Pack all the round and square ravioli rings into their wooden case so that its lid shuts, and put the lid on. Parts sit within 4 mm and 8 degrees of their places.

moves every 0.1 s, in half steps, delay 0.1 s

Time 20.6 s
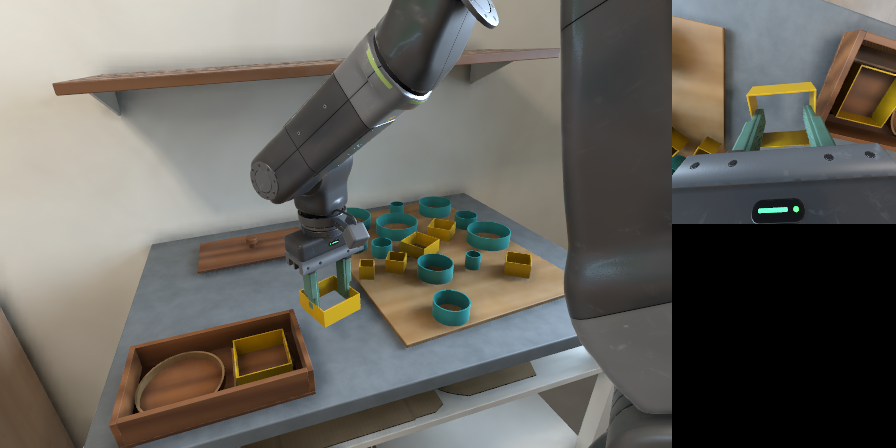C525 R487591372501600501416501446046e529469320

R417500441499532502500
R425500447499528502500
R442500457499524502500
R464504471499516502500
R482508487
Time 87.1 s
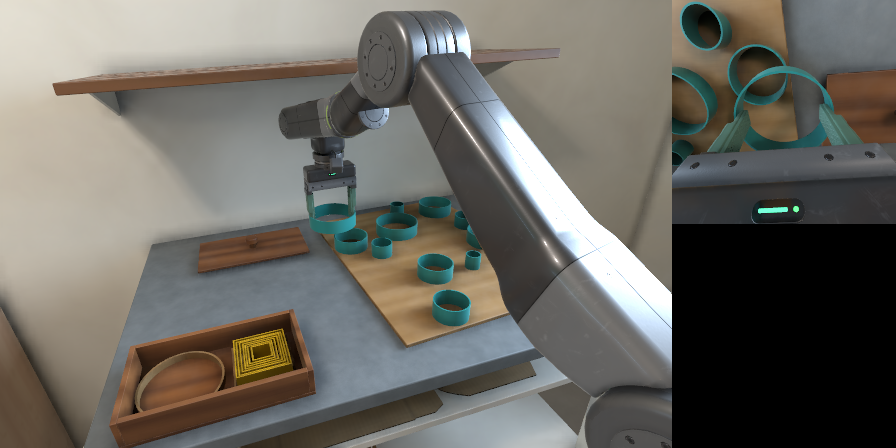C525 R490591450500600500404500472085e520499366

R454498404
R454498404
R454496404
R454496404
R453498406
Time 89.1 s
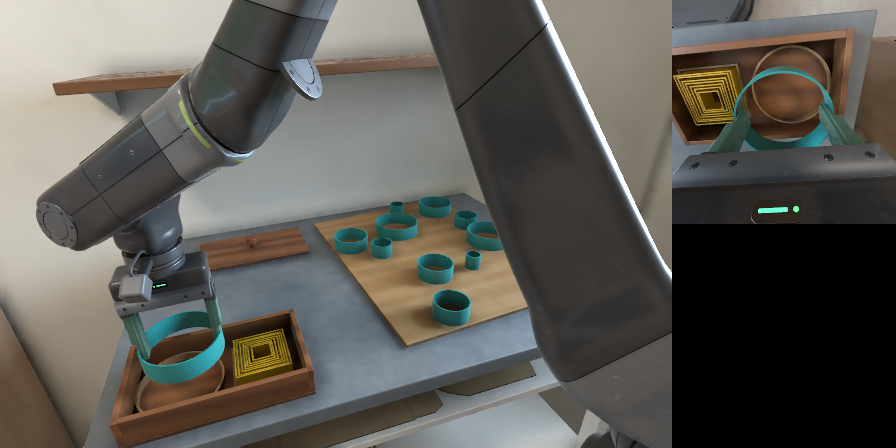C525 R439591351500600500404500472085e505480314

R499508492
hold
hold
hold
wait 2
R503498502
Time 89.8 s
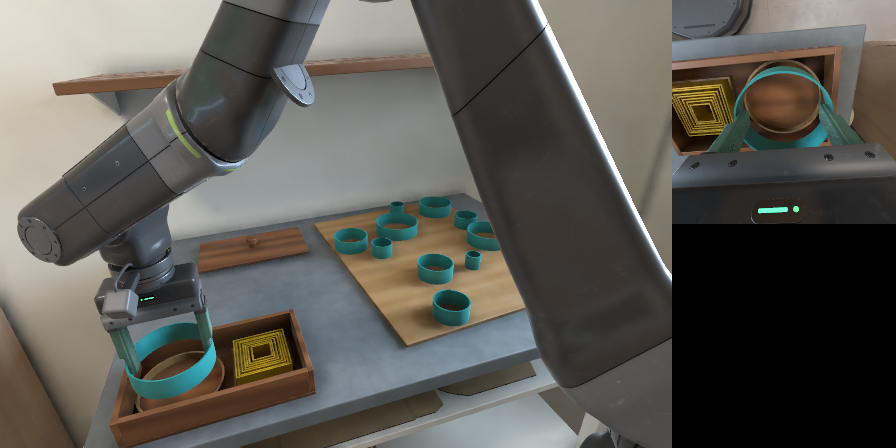C525 R438593349500600500404500472085e505480313

hold
hold
hold
R501506498
R501516498
R503522500
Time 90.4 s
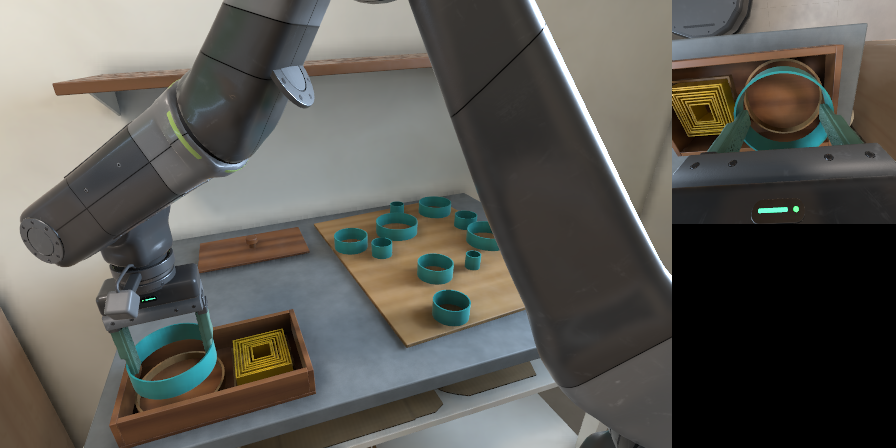C525 R438595349500600500404500472085e504481314

R503520500
R503518500
R503518500
R503514500
R503510500
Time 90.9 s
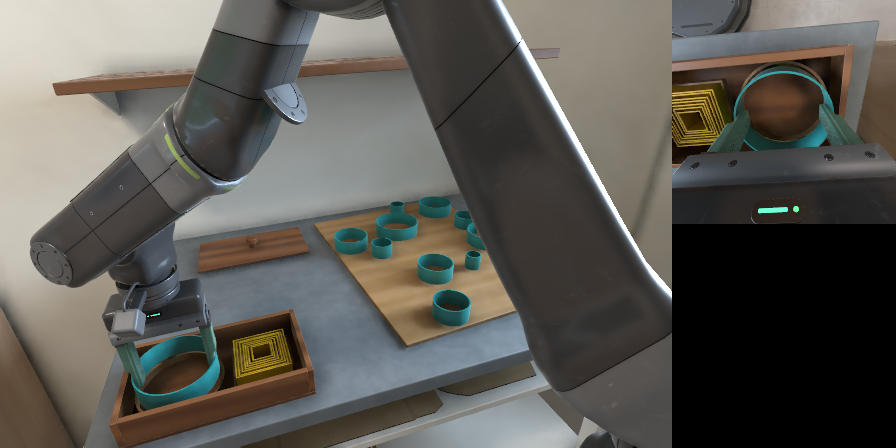C525 R438600349500600500404500472085e501483314

R501510498
R501512498
R503512500
R503512500
hold
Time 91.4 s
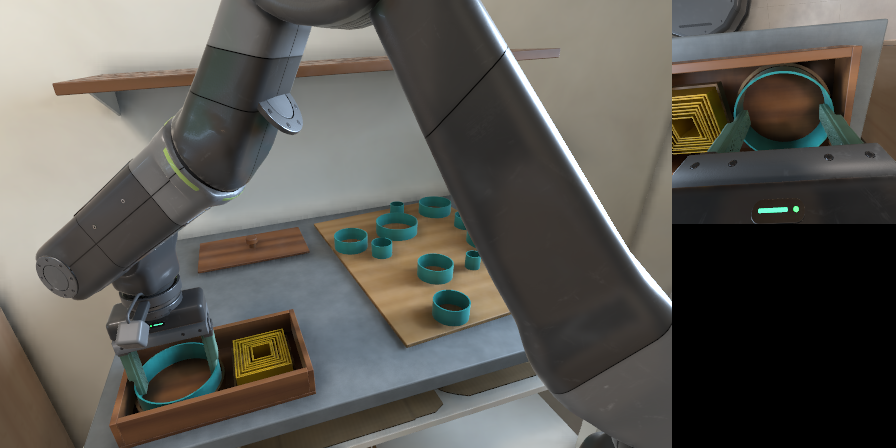C525 R438604349500600500404500472085e499484315

hold
hold
R502498501500500500490
R502498501500500500490
R503498500500500500490
hold
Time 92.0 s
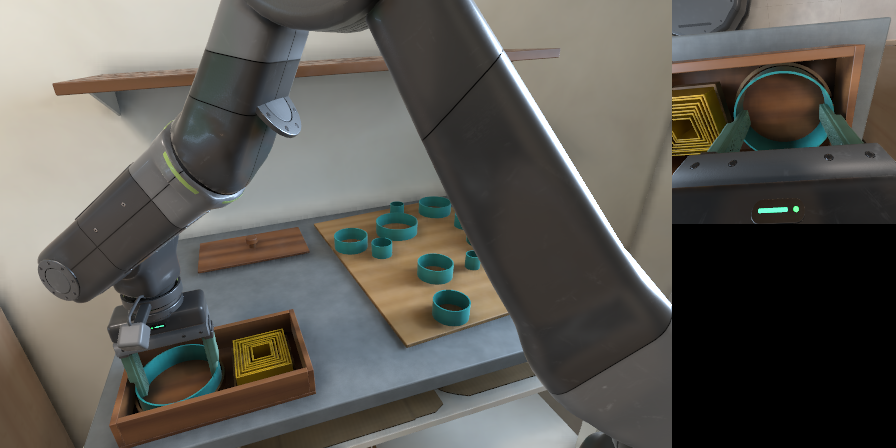C525 R438604349500600500404500472085e499484315

R501498498
R501498498500500500491
hold
hold
hold
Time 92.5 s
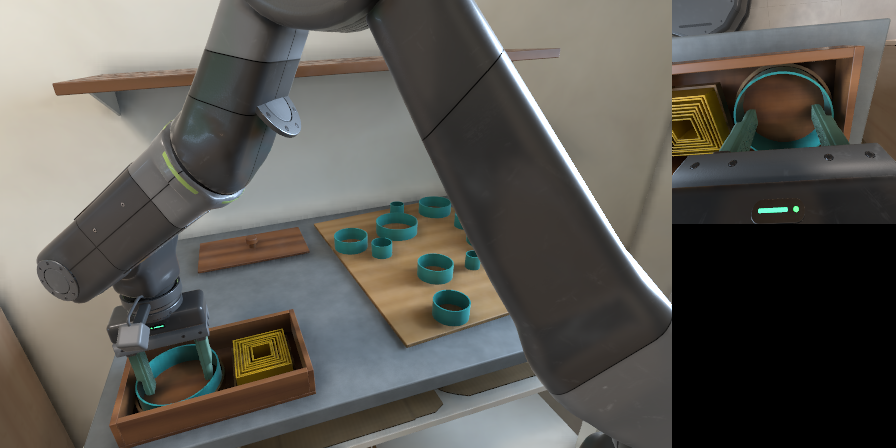C525 R438604349500600500404500472066e499484315

hold
R502492501
R502478501
R505462504
R510450507
R522456524
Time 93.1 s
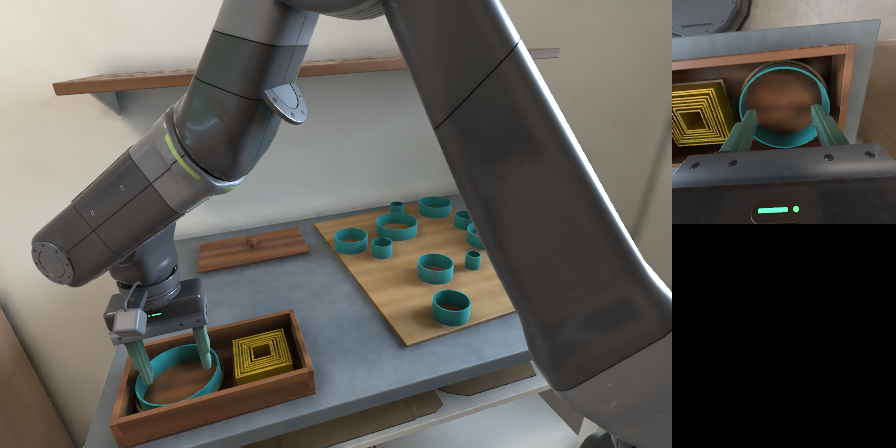C525 R439597350500600500404500471066e503481314

R540476547
R556494566
R565498577
R568498583
R570498584
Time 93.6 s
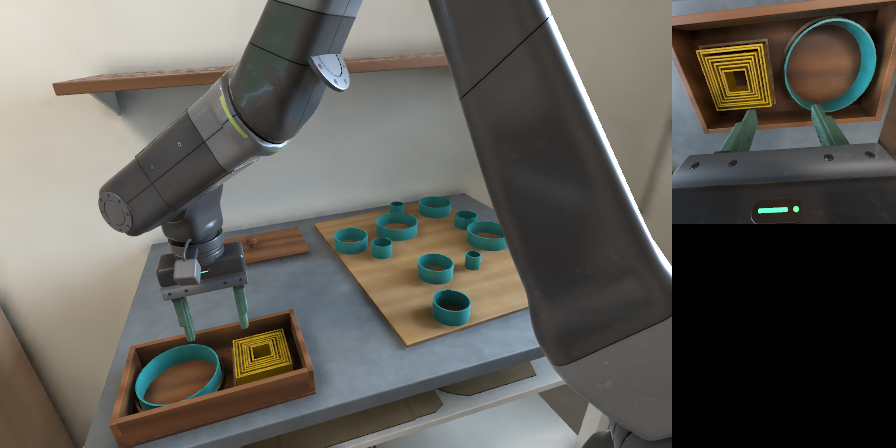C525 R454594368500600499404500471066e511478322

R570498584
R570498584
R568500583
R568500583
R570498584
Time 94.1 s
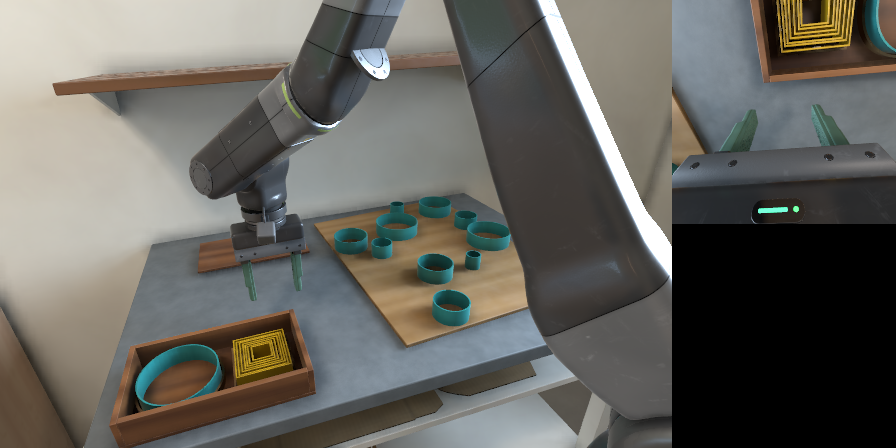C525 R472594391500600499404500471066e518478334

R570498584
R571498582
R571498582
R568498583
R568498583
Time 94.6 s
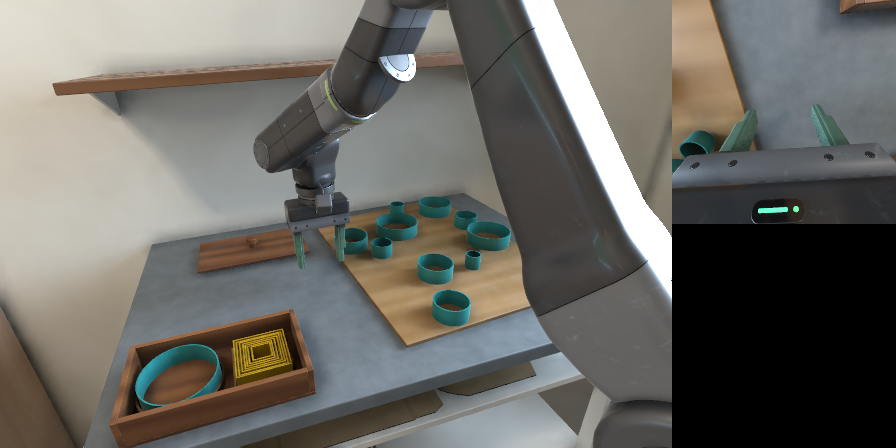C525 R491594414500600499404500471066e524481346

R570498581
R570498581
R568500583
R570498584
R570498584
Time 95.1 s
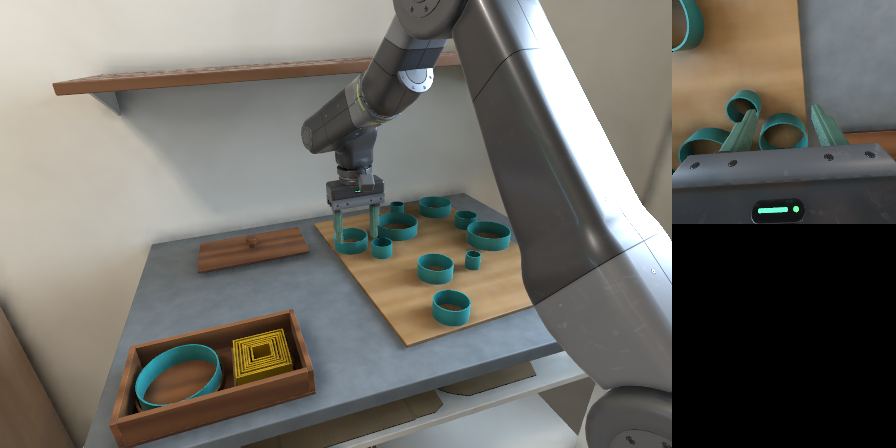C525 R510594437500600499404500472066e531488360

R568498583
R568500580
R568500580
R561500575
R551502560
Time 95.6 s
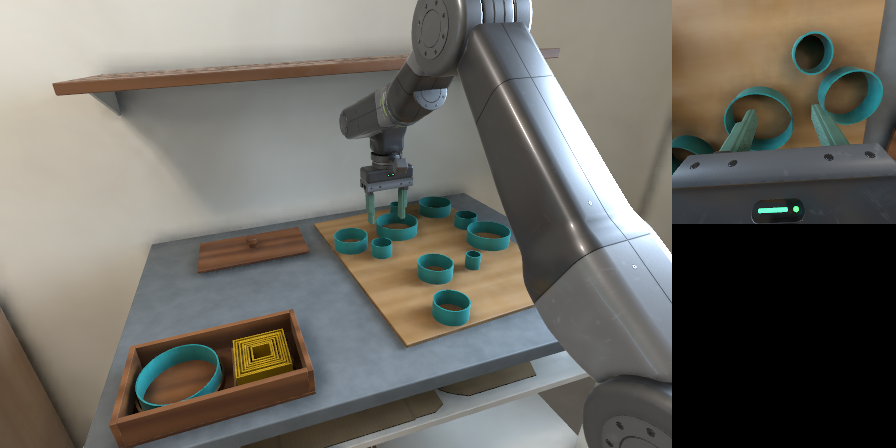C525 R528594459500600499404500472066e539498374

R532506538
R515510516
R505508504
hold
hold
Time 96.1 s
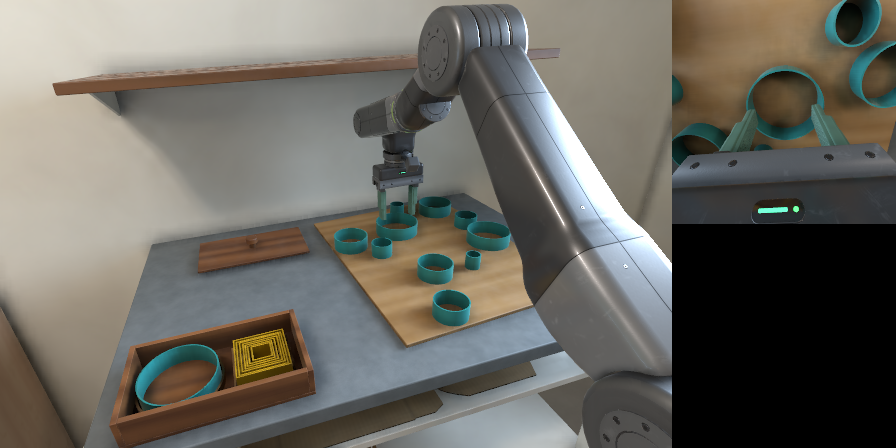C525 R533596464500600500404500472066e540502378

hold
hold
hold
R498498496
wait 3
R501508498
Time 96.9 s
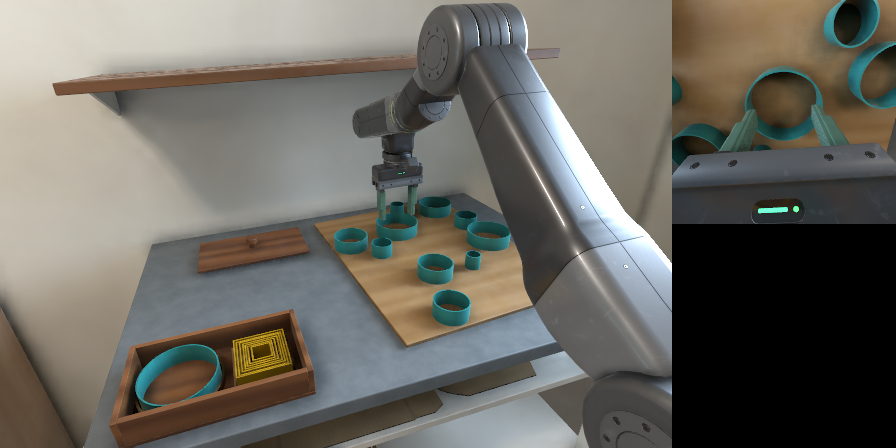C525 R532596464500600500404500472066e540502378

R501518498
R501524498
R501524498
R501522498
R500518497
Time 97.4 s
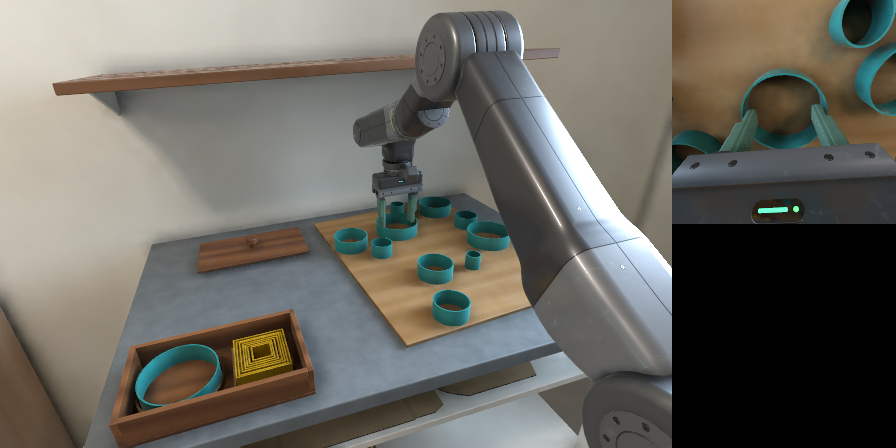C525 R532602464500600500404500472066e540504380

R500510497
hold
hold
R501498498500500500513
hold
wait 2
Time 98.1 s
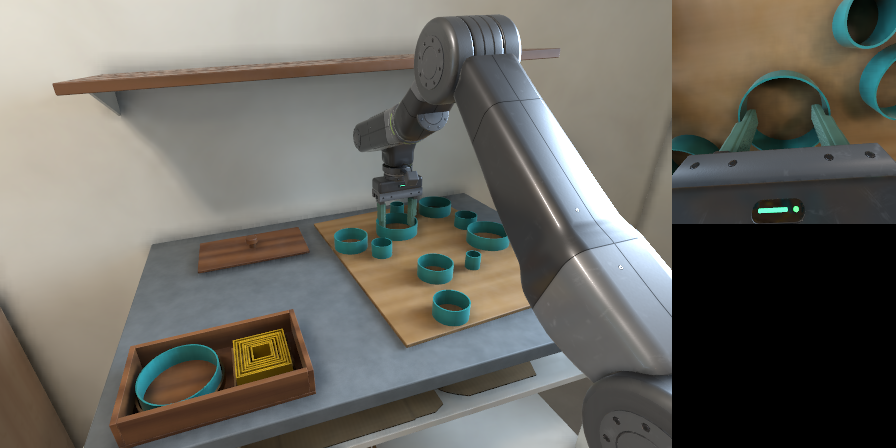C525 R532603464500600500404500472077e540505380

R501496498
R501484498
R498468499
R496450495
R492442487
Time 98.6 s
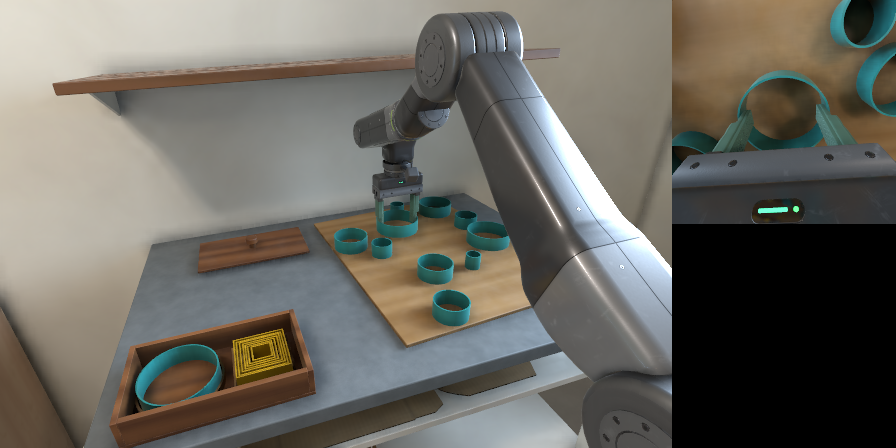C525 R532599464500600500404500472077e540503379

R477456471
R462480450
R445492430
R436496418
R432498413
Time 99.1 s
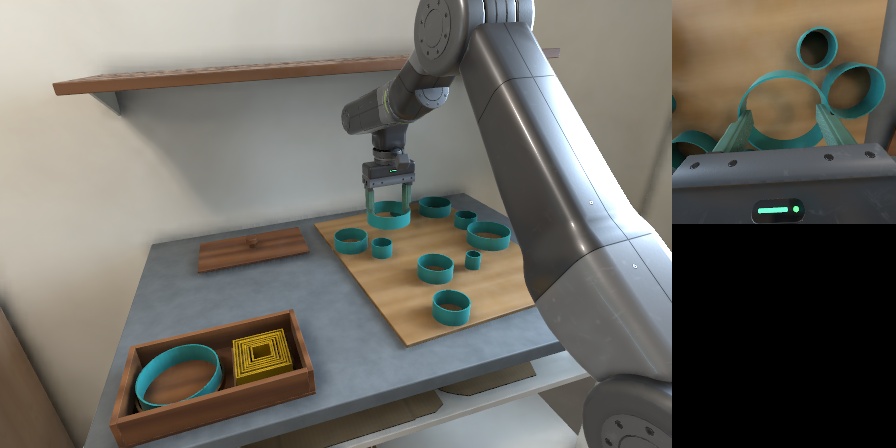C525 R522591452500600500404500472077e536492367

R432498413
R432498413
R432498413
R432498413
R432498413
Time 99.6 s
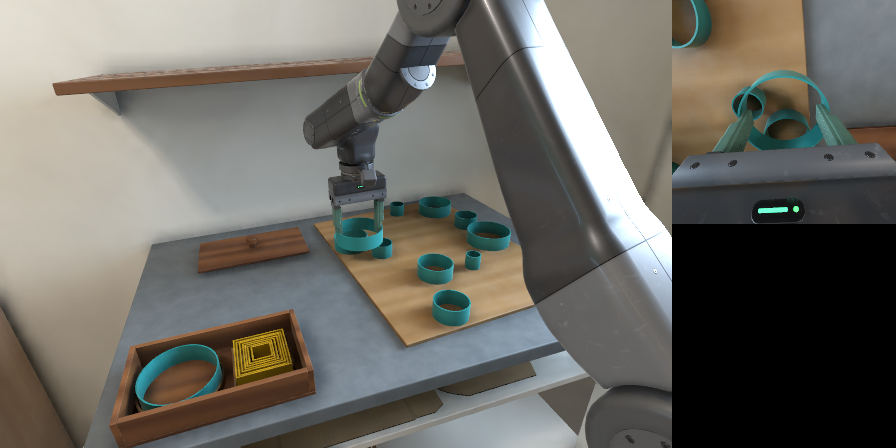C525 R503591428501600500404501472077e529483352

R431498415
R434498414
R434498414
R432498413
R432498413
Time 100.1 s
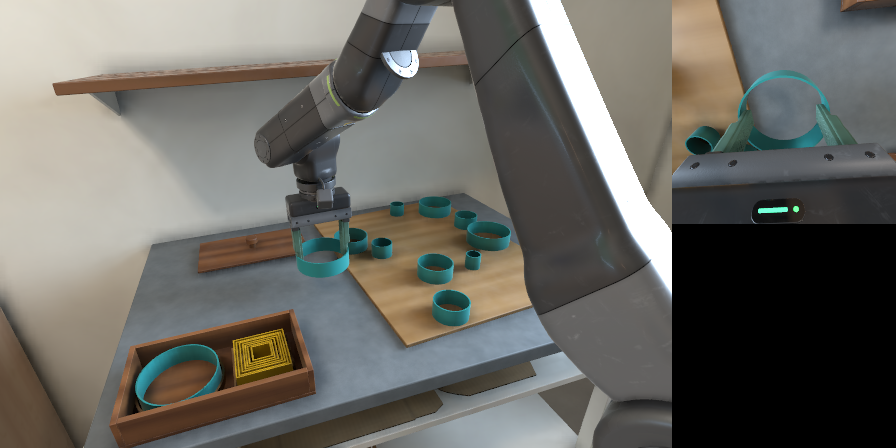C525 R484591405501600500404501472077e522479339

R434500414
R434498414
R434498414
R434498414
R434498414
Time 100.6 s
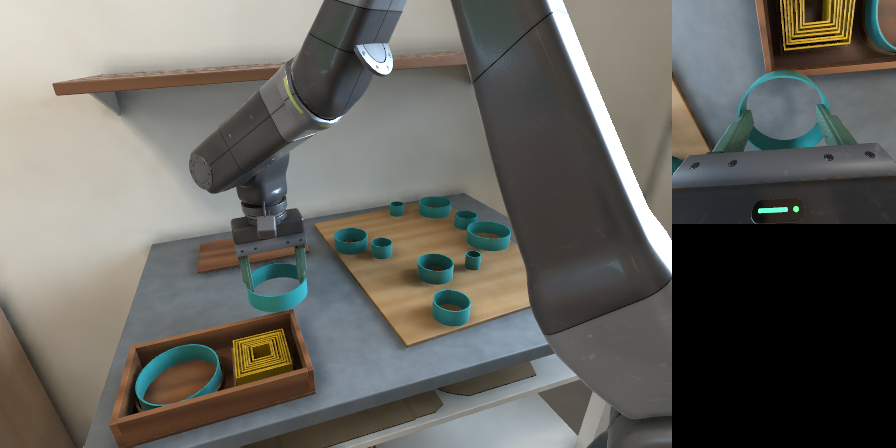C525 R465592382501600500404501472077e515477327

R434498414
R434498414
R434498414
R437498417
R446500428
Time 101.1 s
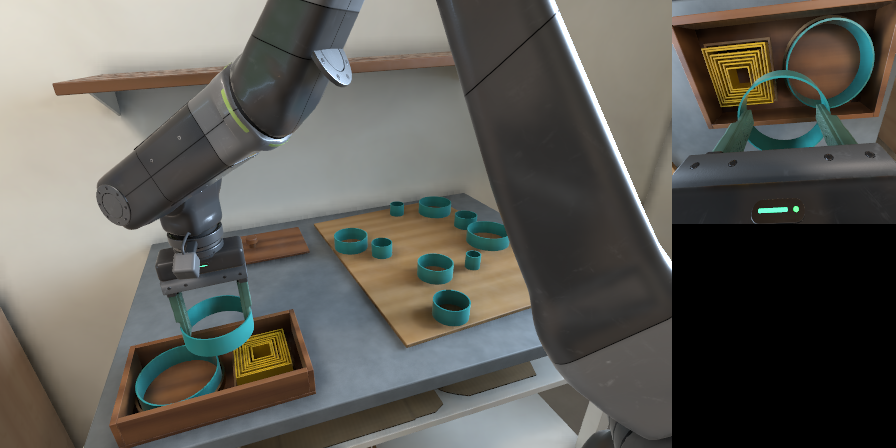C525 R446592359501600500404501472077e508479317

R457500444
R477504468
R492508487
R500506497
hold
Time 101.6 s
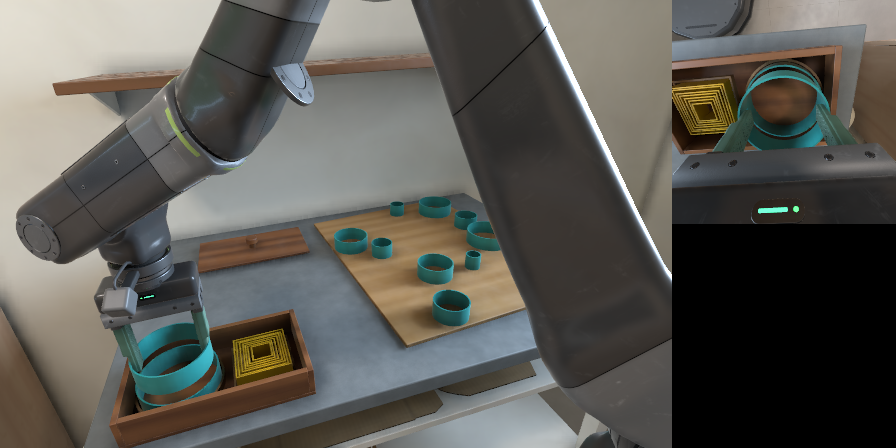C525 R438593349501600500404501472077e504480313

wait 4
R503498502
hold
hold
R503498500
hold
hold
R503504500
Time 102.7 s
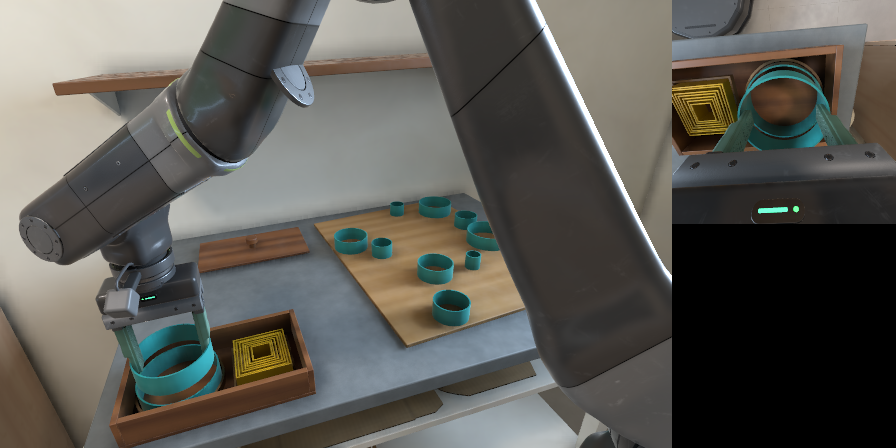C525 R438593349501600500404500472077e505480314

R501508498
R501510498
R503510500
R503510500
R503510500
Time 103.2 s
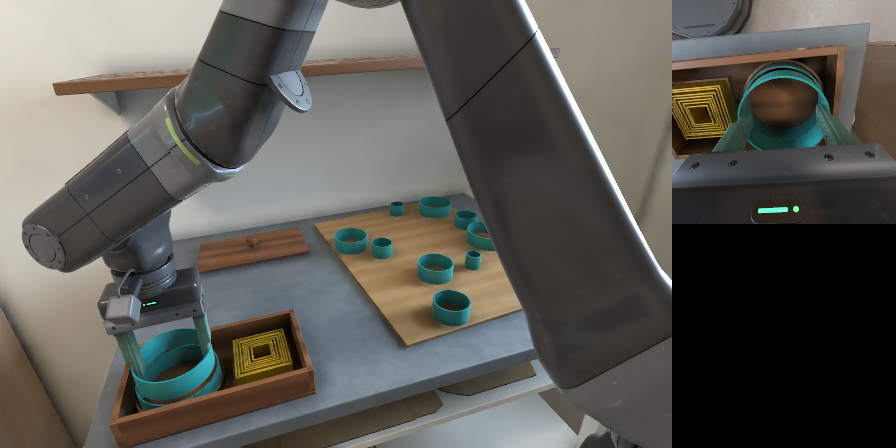C525 R438596349500600500404500472077e503481314

R503514500
R503518500
R503522500
R504524498
R501522498
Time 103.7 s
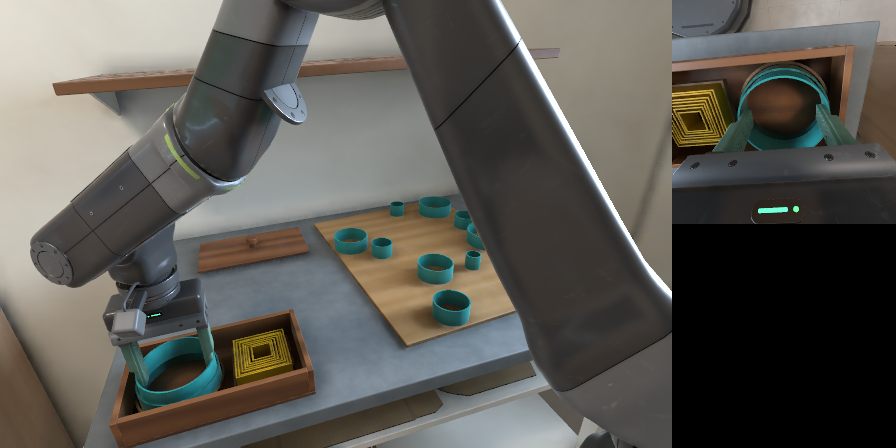C525 R439601349501600500404500472077e501483315

R501516498
hold
R503500500
hold
hold
R502500501502500501490
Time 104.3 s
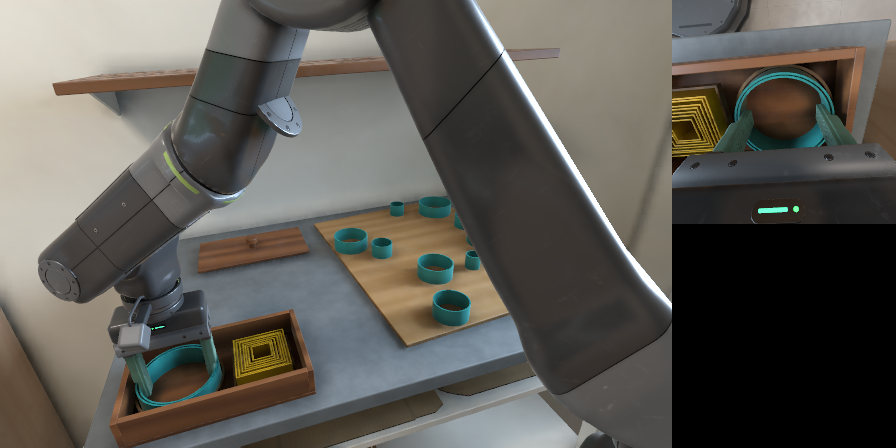C525 R439604349500600500404500471077e499484315

R500498500502500501490
R501500498500500500490
R503500500500500500490
R503498500500500500491
hold
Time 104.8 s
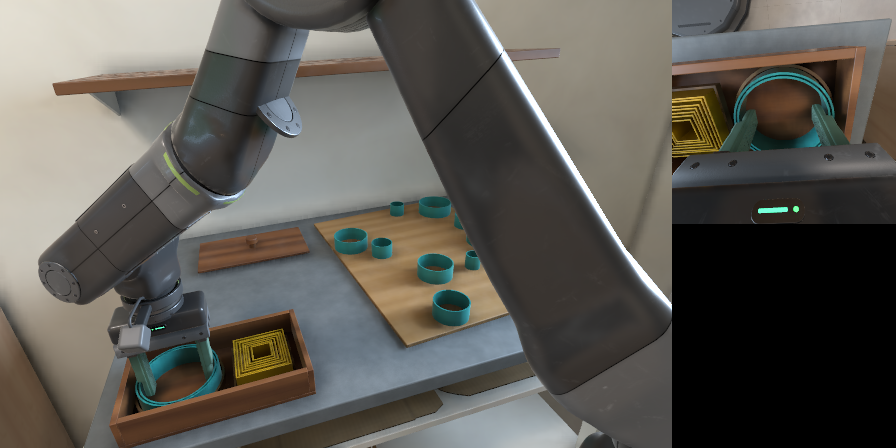C525 R439604349500600500404500472063e499484315

hold
hold
R503496500
R503484500
R503468500
R506454505
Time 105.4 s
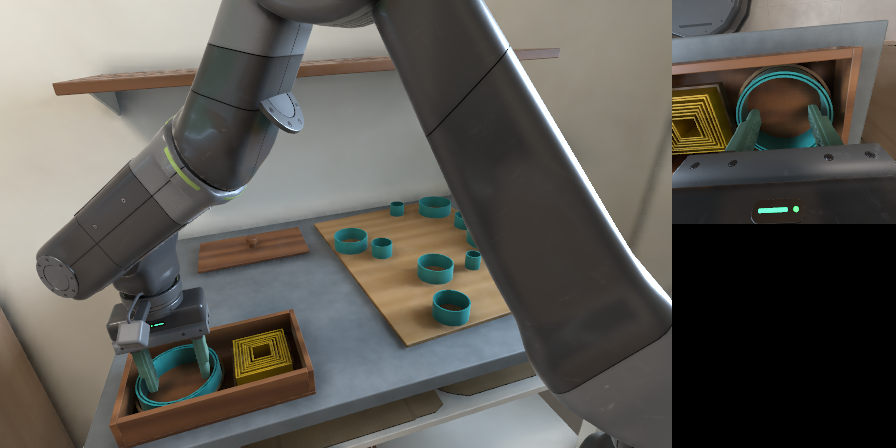C525 R439601349500600500404500471058e501483314

R519452511
R540466527
R564486542
R580496554
R589498558
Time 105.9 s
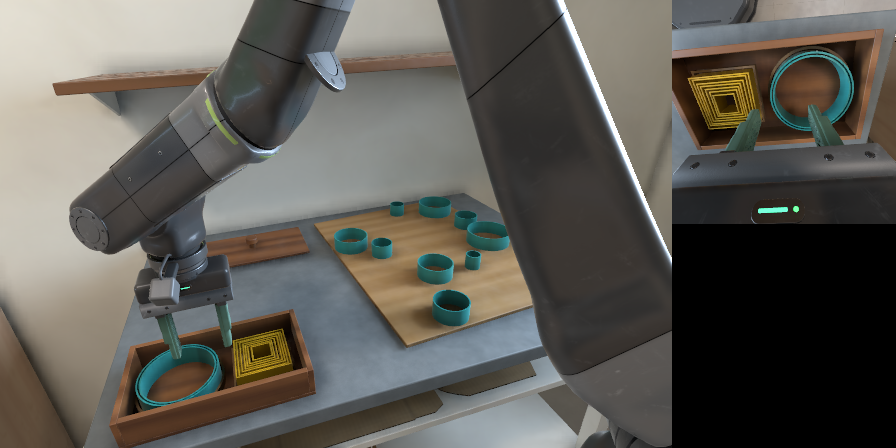C525 R451594358500600500404500472058e511477317

R592500560
R592498560
R592498560
R592498560
R592500560
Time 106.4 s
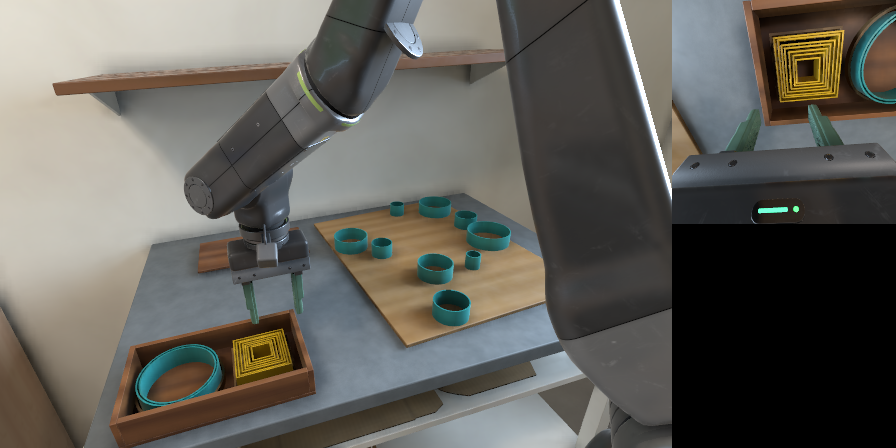C525 R476594374500600500404500471058e523473324

R591498562
R592498560
R591498559
R591498559
R592500560
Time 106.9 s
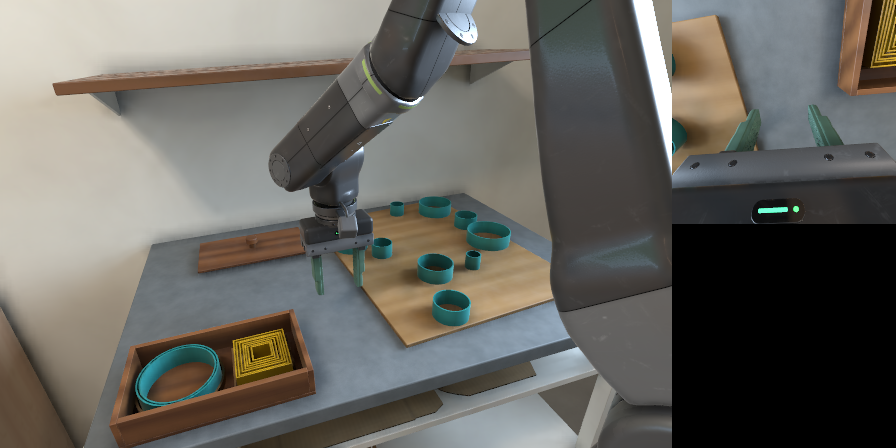C525 R501594391500600500404500471058e533471331

R592500560
R591498562
R589498561
R589498561
R591500559
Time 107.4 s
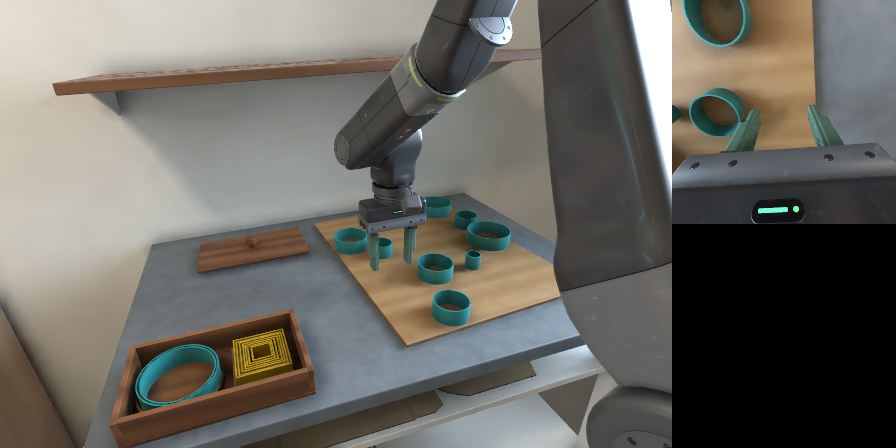C525 R525594407500600500404500471058e542473341

R592500560
R591498559
R589498561
R589498561
R591500559
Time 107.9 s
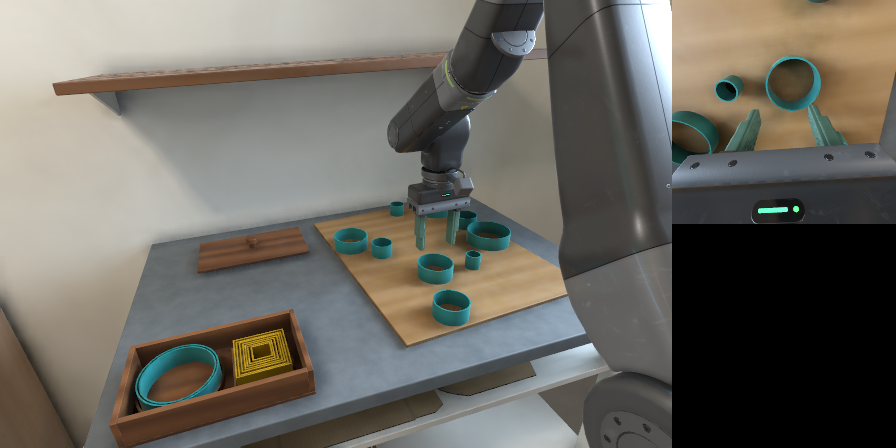C525 R550594424500600500404500471058e551477352

R591498559
R591498559
R588498560
R585500557
R572502548
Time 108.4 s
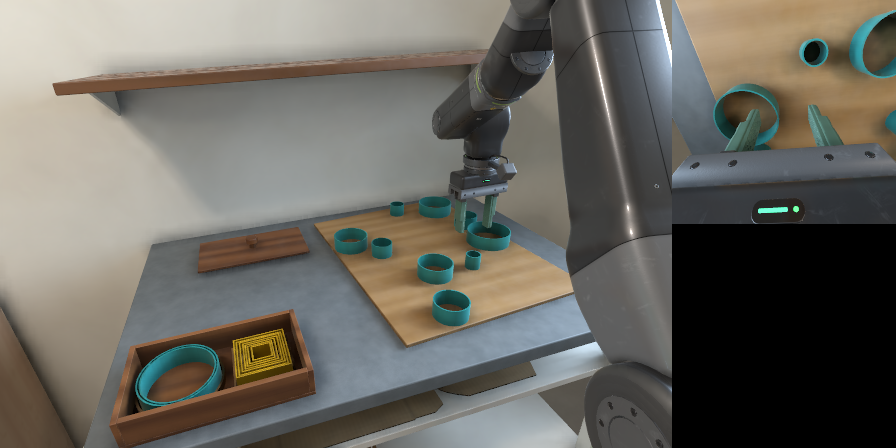C525 R575594440500600500404500471058e562484364

R556504536
R531506518
R511510506
R500506500
hold
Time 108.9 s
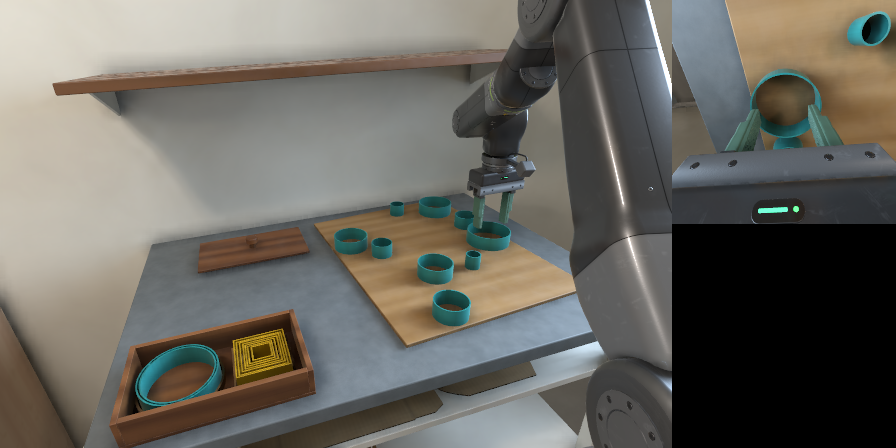C525 R583596446500600500404500471058e565488369

hold
hold
hold
R497498498
R495498496
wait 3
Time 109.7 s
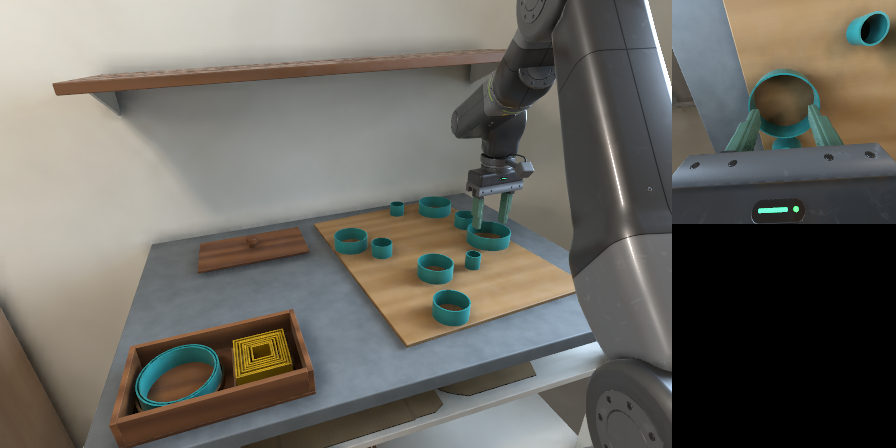C525 R582596446500600500404500471058e565488369

R500508497
R500518497
R500524497
R500524497
R500524497
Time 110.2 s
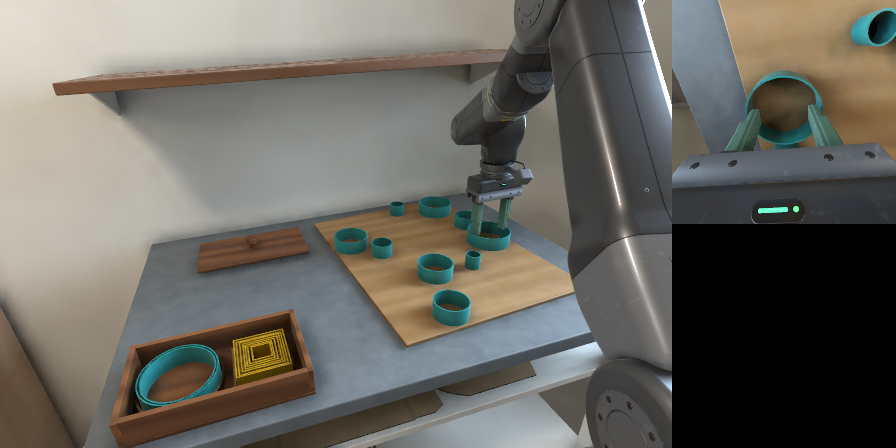C525 R582601446500600500404500471058e565490371

R500518497
R500508497
hold
hold
R498498499500500500513
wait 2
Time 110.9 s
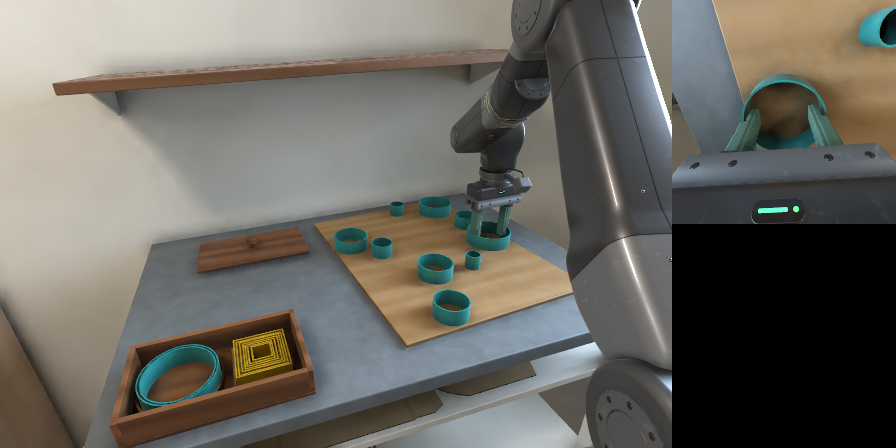C525 R582603446500600500404500471058e565491372

hold
R500496497
R500484497
R500468497
R496450495
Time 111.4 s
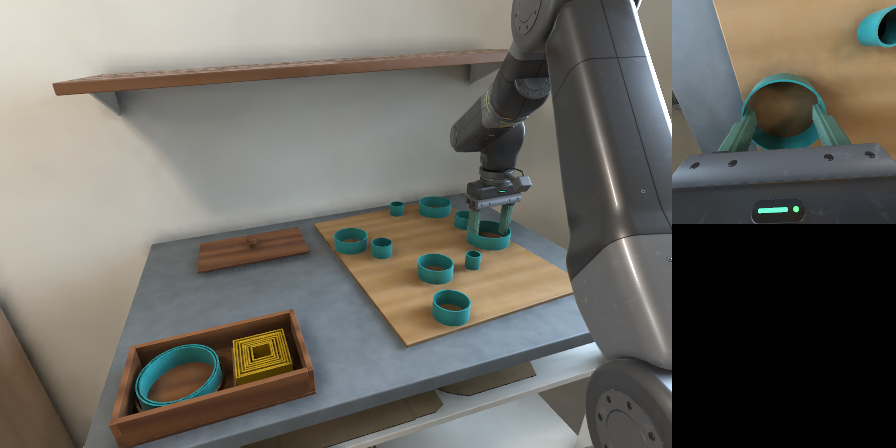C525 R582601445500600500404500471069e565490370

R489442492
R469456477
R446480462
R426492448
R413496439
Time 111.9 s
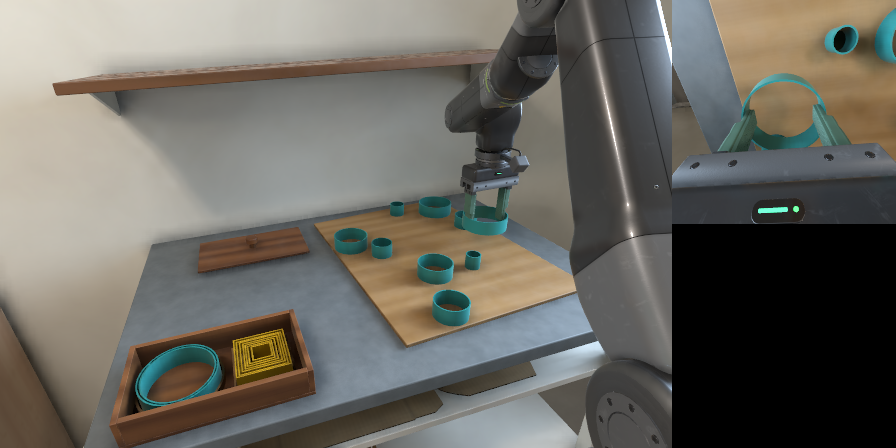C525 R574592440500600500404500472069e560482361

R409498435
R409500435
R410498436
R410498436
R410498436
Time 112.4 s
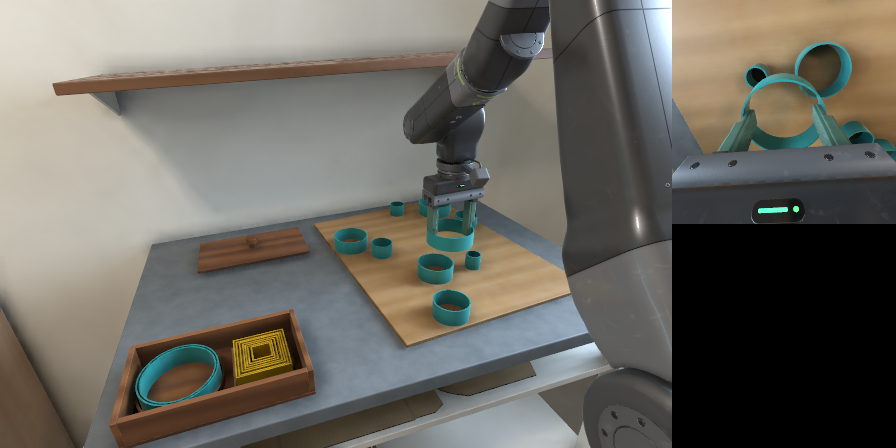C525 R549591423501600500404501472069e550475349

R410498436
R409498438
R410500436
R410500436
R410498436
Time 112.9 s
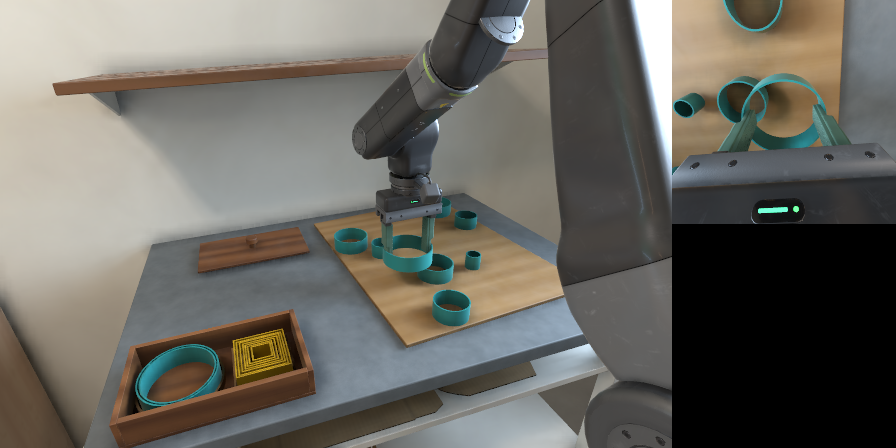C525 R524591406501600500404501472069e541472338

R410498436
R410498436
R410498436
R410498436
R412500438
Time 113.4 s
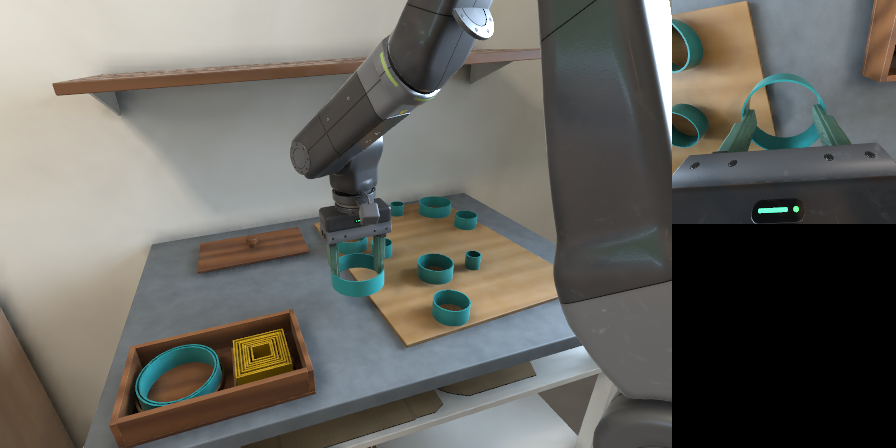C525 R499591389501600500404501472069e532471329

R412500438
R411498439
R409498438
R410500436
R412500438
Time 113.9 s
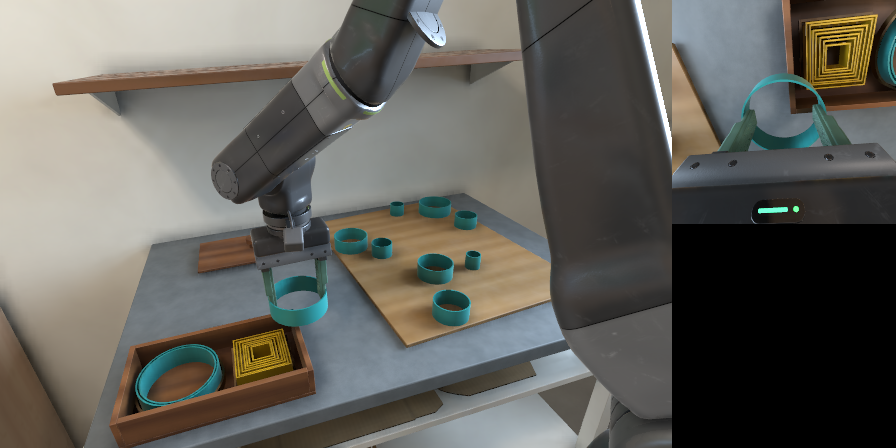C525 R474591373501600500404501472069e522473322

R412498438
R412498438
R411498439
R414498442
R426500448
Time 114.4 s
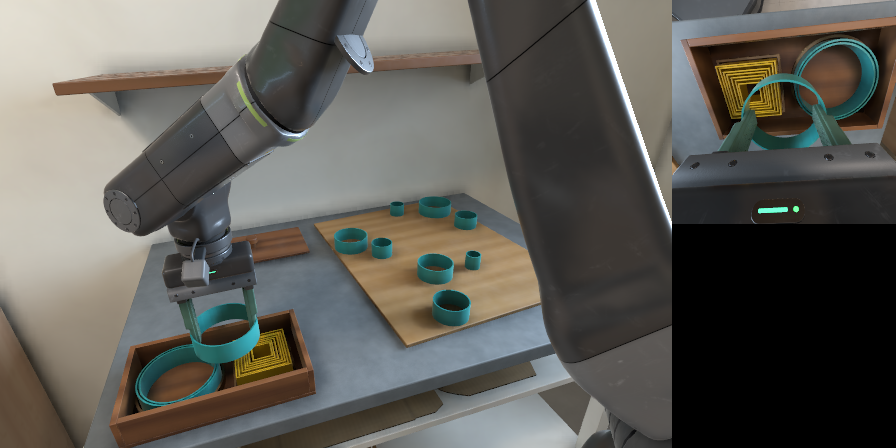C525 R449591356501600500404501472069e510477315

R444500458
R468504476
R490508490
R500506497
hold
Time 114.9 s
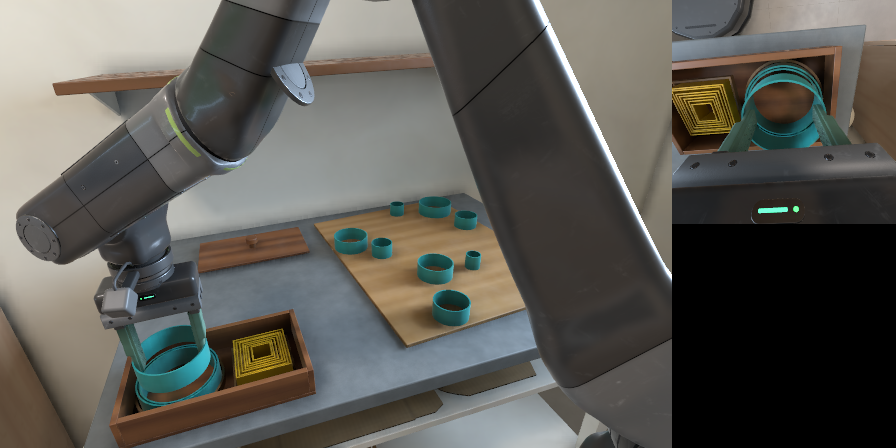C525 R438593349500600500404500472069e505480313

hold
R502498501
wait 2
R504498501
hold
R504498501
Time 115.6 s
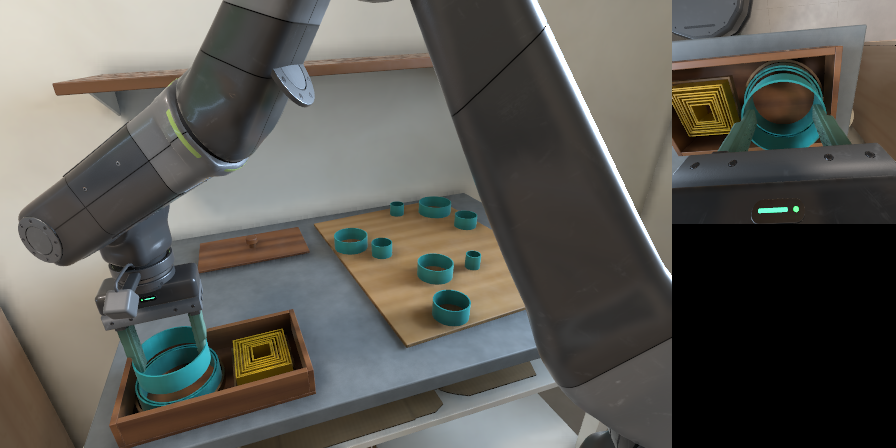C525 R438593349500600500404500471069e505480313

hold
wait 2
R503504500
R500508500
R500510500
R503510500
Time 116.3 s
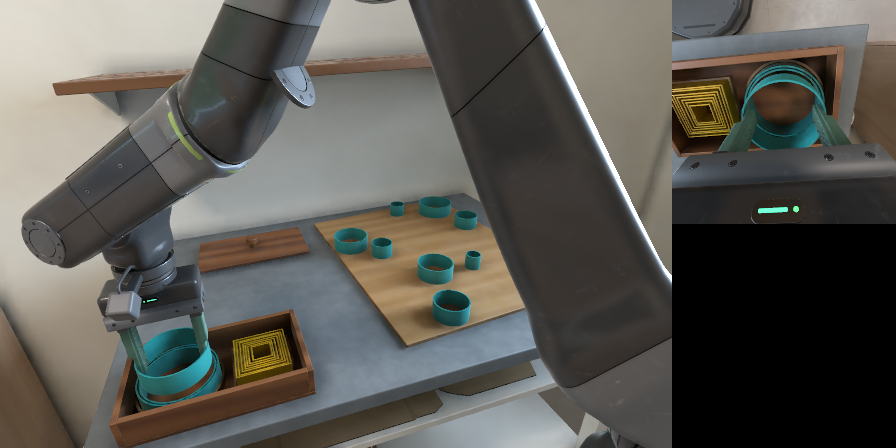C525 R438594349500600500404500471069e504481314

R503512500
R503512500
R503514500
R503516500
R503520500
